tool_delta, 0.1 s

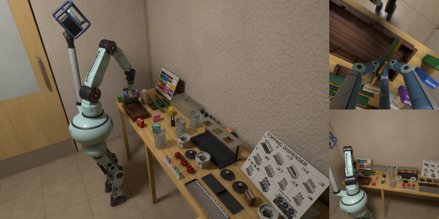R -355 1025 1886, -6 100 -7, -46 4 89, 2, tips 0 -12 147, 6 5 145, -5 4 146. Base. Camera 1130, -2 53 85, 100 5 0

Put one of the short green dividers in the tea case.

R500500503500501500501t500516492i485491489m516488488 B500500500
